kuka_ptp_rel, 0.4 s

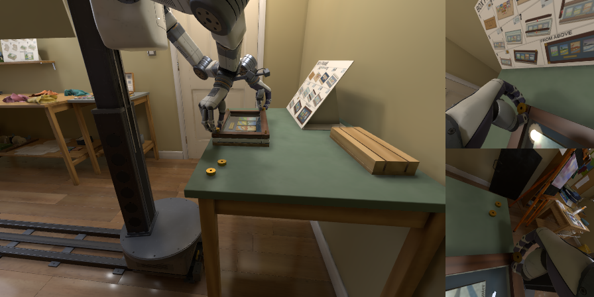R joints 67 36 -110 111 80 -97 -143, 311 -205 862, 1 -1 -100, -70 -71 0, 17, tips 15 29 124, 24 61 126, 6 61 125, -10 40 60, -21 40 54. L joints 36 17 -60 89 2 -95 88, 554 95 862, 0 1 -100, -82 -57 0, 19, tips 16 -29 124, 23 -63 125, 7 -62 125, -10 -40 61, -21 -40 55. Torso joints 809. Base. Camera 302 -887 1078, 4 92 -40, 100 -6 -3

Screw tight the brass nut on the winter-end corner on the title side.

R: PTP_REL {A1 -5.06, A2 10.55, A3 9.55, A4 -4.06, A5 13.80, A6 13.88, A7 23.70}
R: GRIP(2.9)
R: SET_ring({ring_x 0.1, ring_y 0.5, ring_z -1.3})
R: SET_little({little_x -0.7, little_y 1.0, little_z -2.3})
L: PTP_REL {A1 4.97, A2 14.39, A3 -6.89, A4 5.20, A5 20.16, A6 32.07, A7 -36.73}
L: GRIP(2.8)
L: SET_thumb({thumb_x 0.4, thumb_y -4.6, thumb_z -2.0})
L: SET_index({index_x 0.0, index_y 2.2, index_z -0.7})
L: SET_middle({middle_x -0.7, middle_y 2.1, middle_z -0.6})
L: SET_ring({ring_x 0.1, ring_y -0.5, ring_z -2.5})
L: SET_little({little_x -0.7, little_y -0.4, little_z -2.7})
